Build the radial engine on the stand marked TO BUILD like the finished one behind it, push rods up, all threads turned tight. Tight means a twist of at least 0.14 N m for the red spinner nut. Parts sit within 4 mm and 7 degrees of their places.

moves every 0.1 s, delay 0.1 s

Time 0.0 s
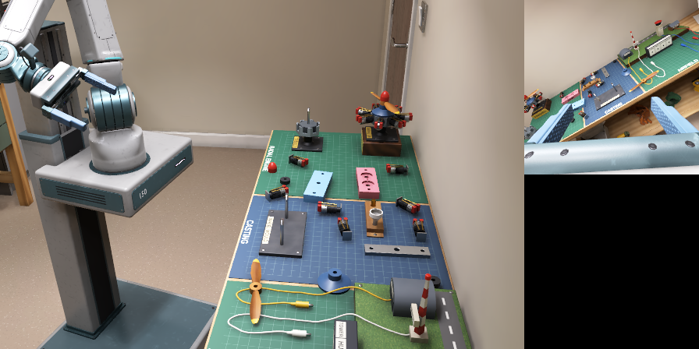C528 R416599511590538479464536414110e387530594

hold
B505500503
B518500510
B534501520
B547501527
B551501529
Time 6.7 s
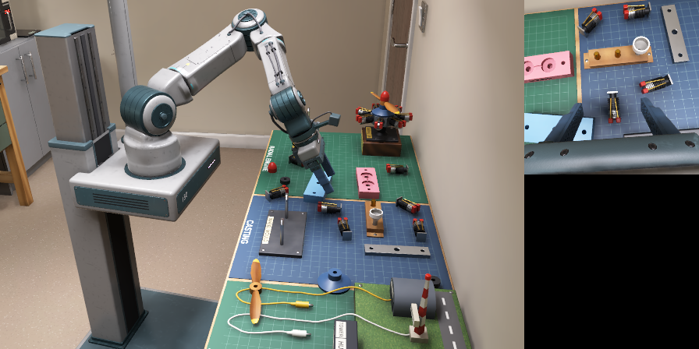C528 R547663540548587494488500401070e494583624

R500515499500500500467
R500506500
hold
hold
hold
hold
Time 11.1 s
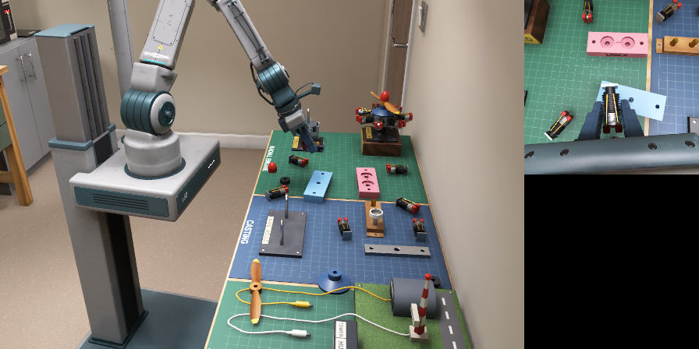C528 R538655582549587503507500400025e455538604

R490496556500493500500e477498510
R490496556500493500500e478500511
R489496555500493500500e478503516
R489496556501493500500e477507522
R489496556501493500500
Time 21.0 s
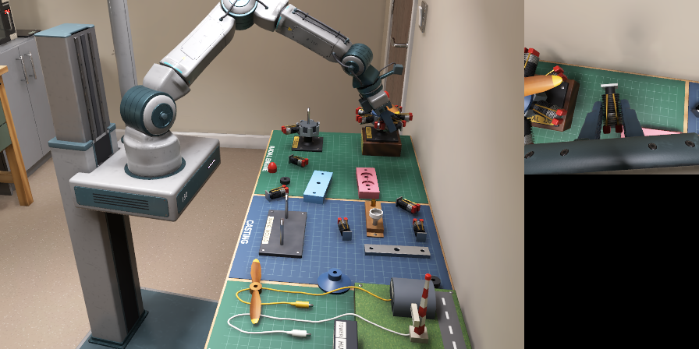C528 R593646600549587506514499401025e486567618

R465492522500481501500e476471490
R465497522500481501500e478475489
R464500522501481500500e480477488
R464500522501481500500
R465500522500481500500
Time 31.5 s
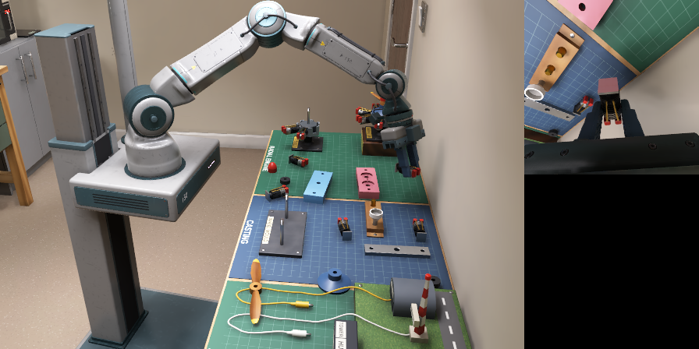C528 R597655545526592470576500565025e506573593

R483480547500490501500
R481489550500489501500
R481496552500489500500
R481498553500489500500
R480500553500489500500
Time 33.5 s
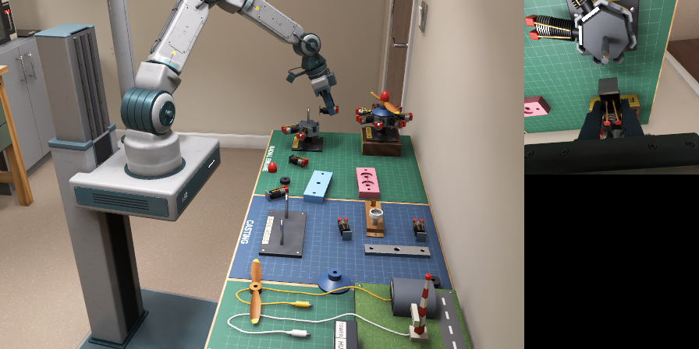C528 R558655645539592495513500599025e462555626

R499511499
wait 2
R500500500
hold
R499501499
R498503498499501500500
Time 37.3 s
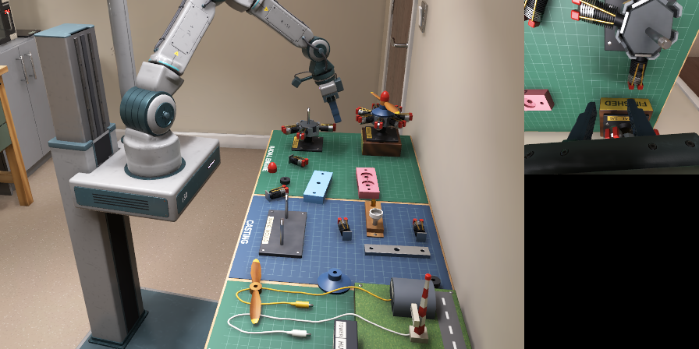C528 R561655632531595499497502600043e469552617

R514500452498483510500
R513500451497483509500
R513500452496483509500e523505476
R514500452496483509500e523508479
R514501452495484508500
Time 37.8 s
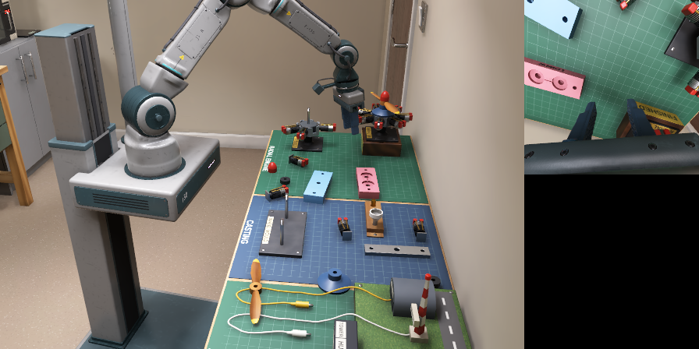C528 R568655609516599501469504595043e484551600

R514501451495484508500
R514500452495483508497
R514500452494483507500
R514500451493484507500
R514500451493484506500
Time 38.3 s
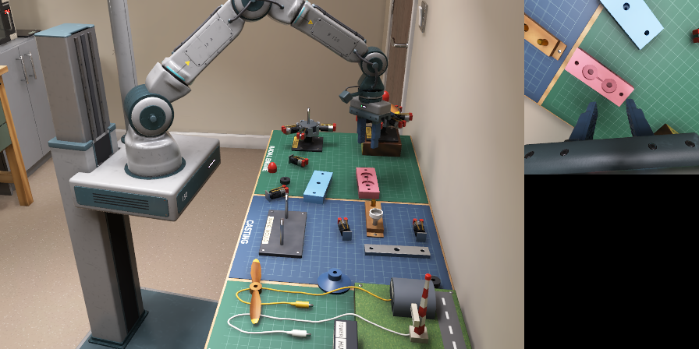C528 R576655584502600494441506581040e496558589

R515500451492484506500
R514500451492484505500
R514500451492484505500
R514500451491483504500
R515500451491483504500e512517489
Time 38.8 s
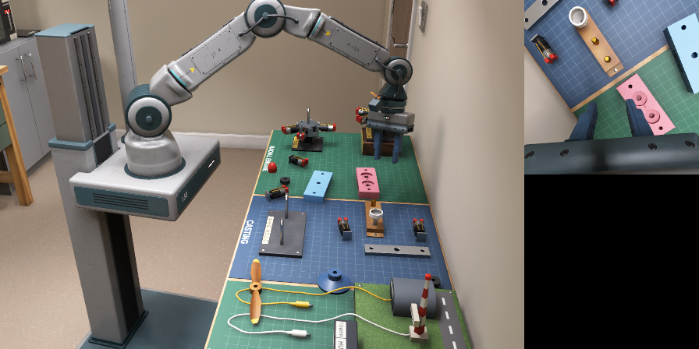C528 R584655556494597478418508557040e505566580

R515500452491484503500
R515500451490484502500
R514499450490484502500
R514500451490484501500
R515503452491485501500
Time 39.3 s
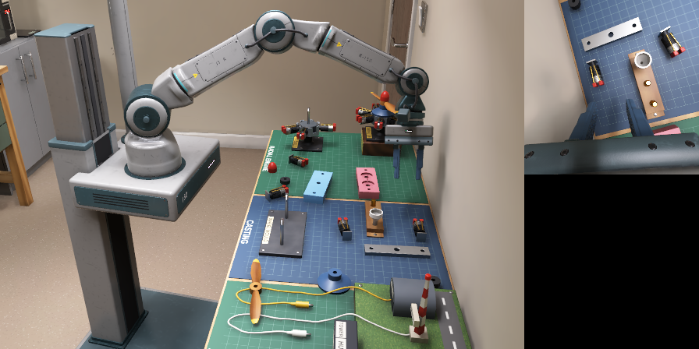C528 R592655530498592461405510529040e511574573

R513511459492487500500
R509524469494490500500
R505530482496494500500
R502527493498497500500
R500517499
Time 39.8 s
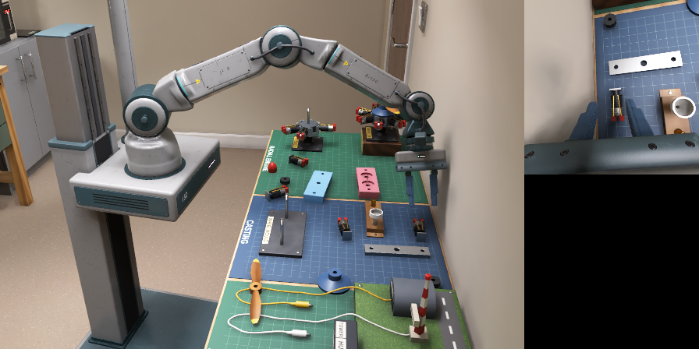C528 R598664514505587451401511509040e515582566

R499508500
hold
hold
hold
R500509499
R499518498499501500500
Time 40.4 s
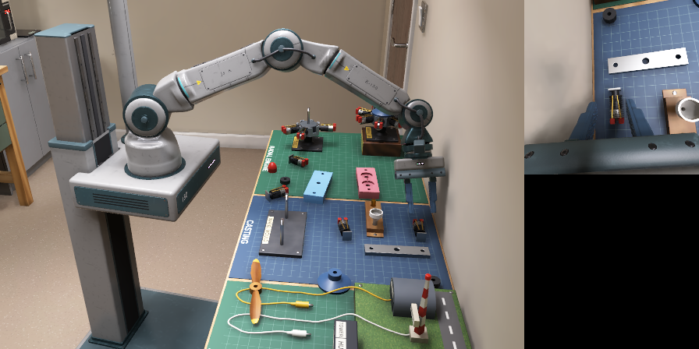C528 R598668514506587451401512509040e516583566

R499523498
R499522499
R499519499
R499516499
R500509500
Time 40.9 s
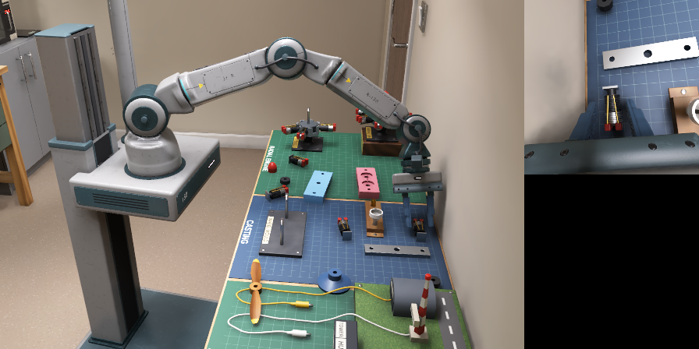C528 R597678513505586450401512510040e518589566

hold
hold
R500500500500500500460
hold
hold
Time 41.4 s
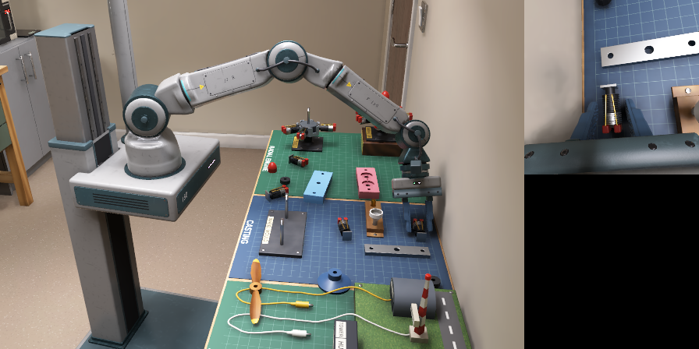C528 R597680513506586450401512510026e519591566

hold
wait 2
R500489500
R500477500
R500463500
R499454500
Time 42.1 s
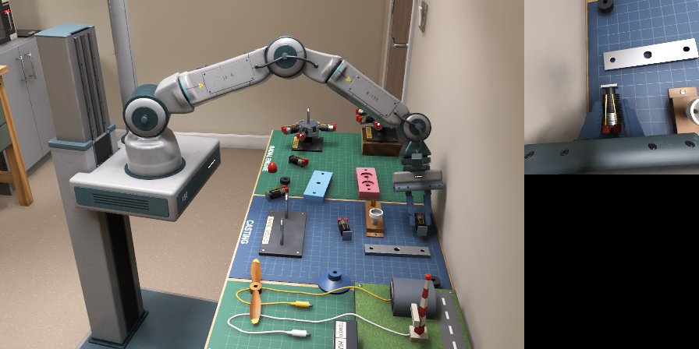C528 R597674513506586450401512510026e518588566

R499447502e489474504
R497446505500499500500
R494448514500497500500
R490452522499495501500
R485460532500493501500
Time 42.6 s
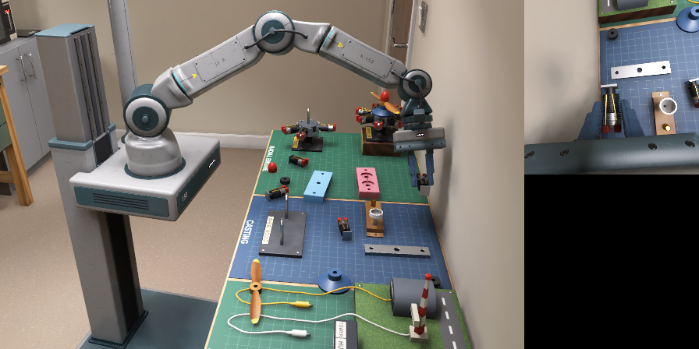C528 R595648517507586450401512507026e511573568

R481470540500491500500
R478481546500490500500
R476490549500489500500
R476497550500489500500
R476499550500489500500
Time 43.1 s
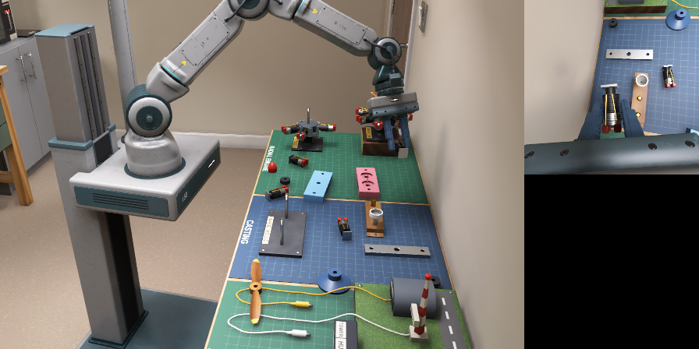C528 R586636536515586452401512492026e496555579

R476500551500489501500
R476500551500489501500e473484519
R476500551501489500500e473485518
R476500550501489500500
R476500550500489500500
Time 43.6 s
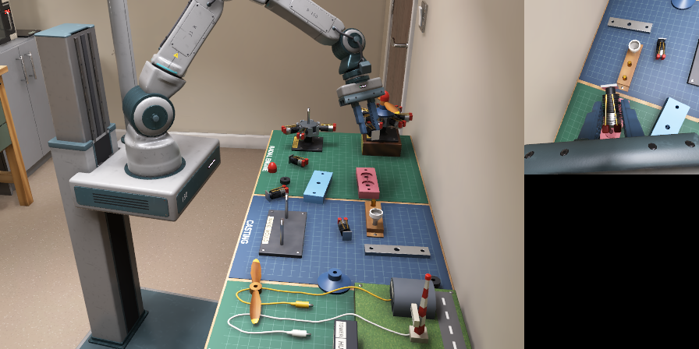C528 R572636565525586456405512470026e480544589

R476500550500489501500
R476499551500489501500
R476500550500489500500
R476500550500489500500
R475500550501489500500
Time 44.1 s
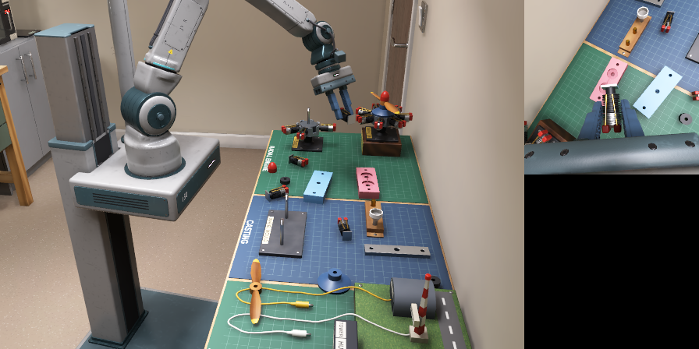C528 R559636591533586462413512452026e468539594

R475500551501489500500
R476500550500489500500
R476500551500489501500
R476500550500489501500
R476500550500489500500e486501512
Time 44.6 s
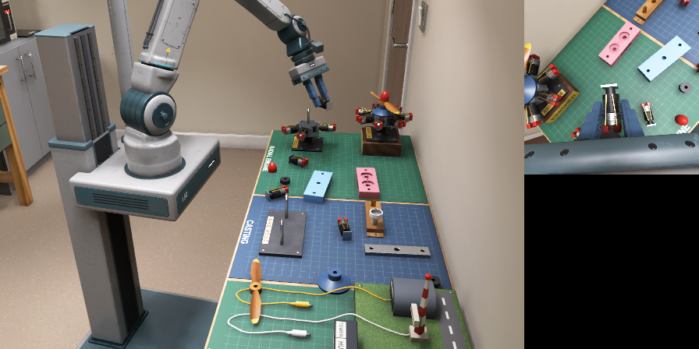C528 R545636618540587470425512435026e459537598

R476500551501489500500e487502513
R475501551501489500500
R476503549500489500500
R479510545500490500500
R482518540500491500500
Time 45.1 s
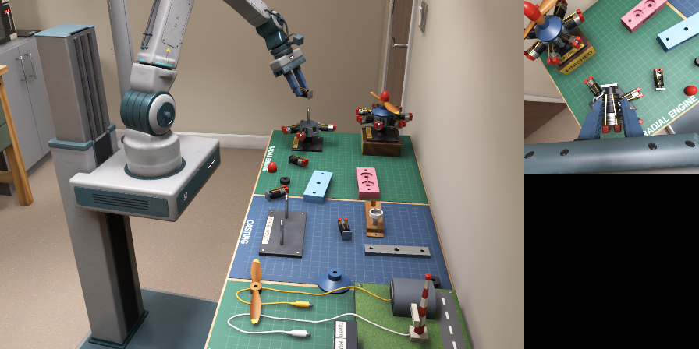C528 R532637644545587478439512422026e453538604

R486526528500493501500
R490531518501496501500
R495533510501498500500
R498531505
R499526501
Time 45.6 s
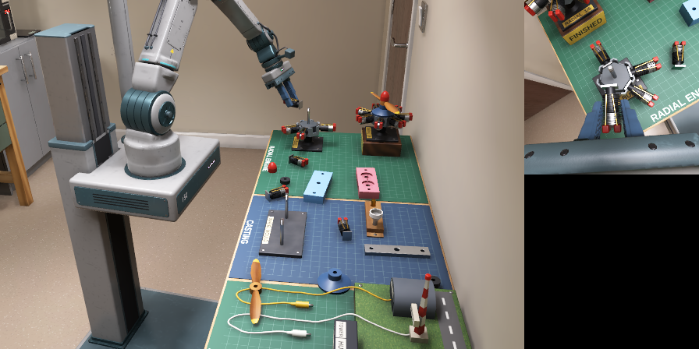C528 R527650655546587482446512417026e454543614

R499520500
R500512499
hold
hold
hold
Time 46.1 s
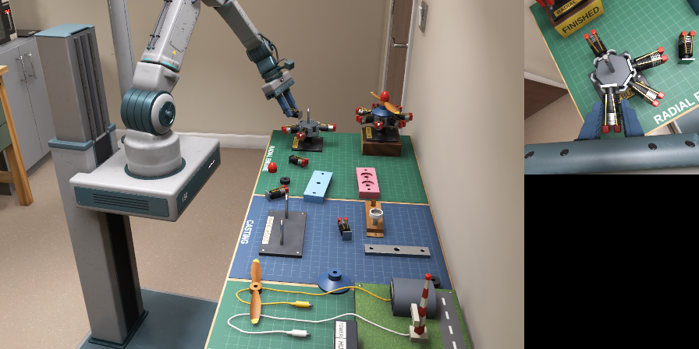C528 R527659656547587483446512417026e456547619

hold
R500501499499500500500
R500503498
R500504498498499500500
R500503499
R500504500
R500504500
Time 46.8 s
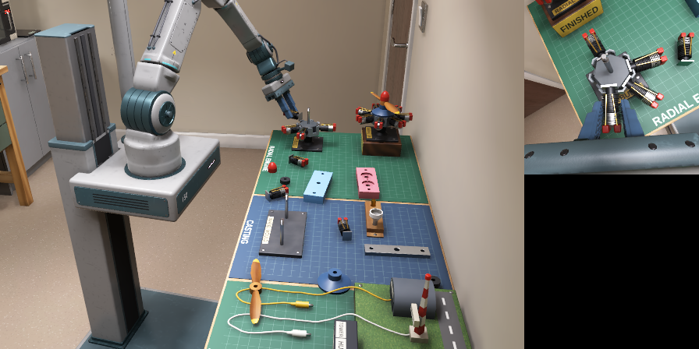C528 R527660655547586481447511416026e456548620

R500505499
R499505499
R499505500
R500505500
R500506500
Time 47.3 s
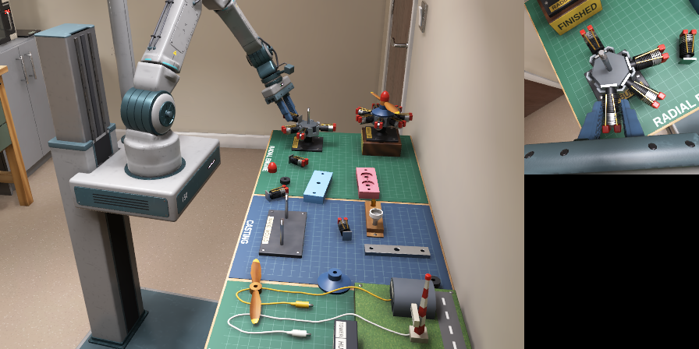C528 R527663655547586481447511416026e457549621

R500505500
R500505500
R500505500e499503505
R500505500e499503505
R499505500e500503504
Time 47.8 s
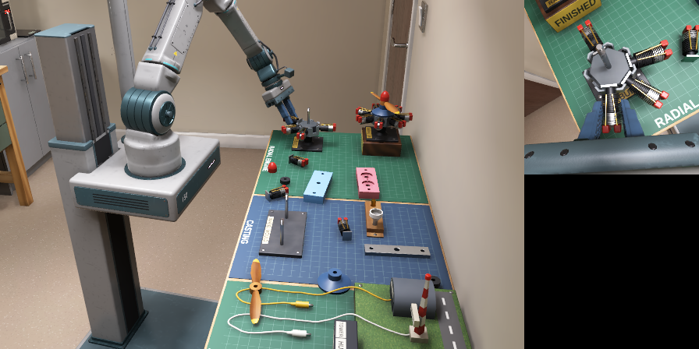C528 R527666655547586481447511416026e457550623

R499505500e501503503
R499505500500500501500e501503503
hold
hold
hold
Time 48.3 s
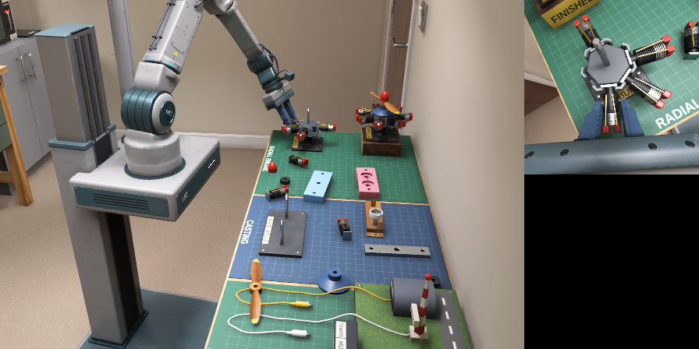C528 R527668655546586481447510416026e457552625

R500500500500500500518
hold
hold
hold
R500494499
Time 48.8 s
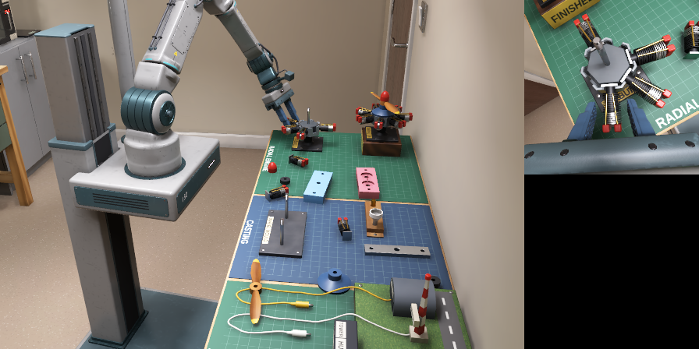C528 R527668655546586481447510416044e457552625

R500483500
R500470496501501501500
R502460490501502502500
R504459477502504504500
R506467464504506506500
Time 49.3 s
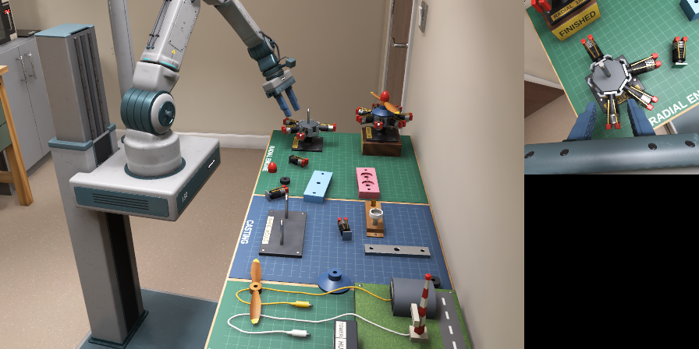C528 R527657653545587481445510417044e456546617

R508479453505508508500
R510490447506510509500
R510497445506510509500
R509500445507510509500
R509500445507510509500
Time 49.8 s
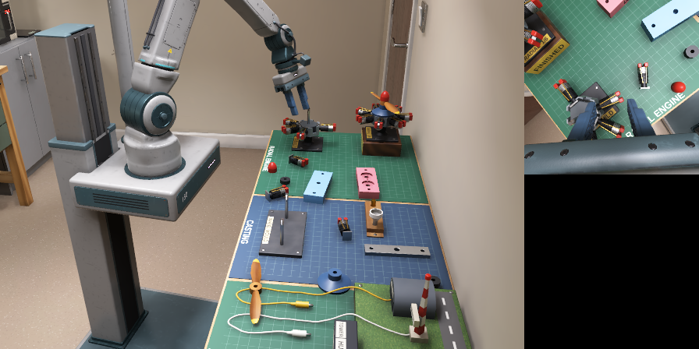C528 R532647627528595485431509428044e459537598

R510500445508510509500
R509500445508510508497
R509500446508510508500e508498476
R509500446508510508500e510500478
R510500446509510507500
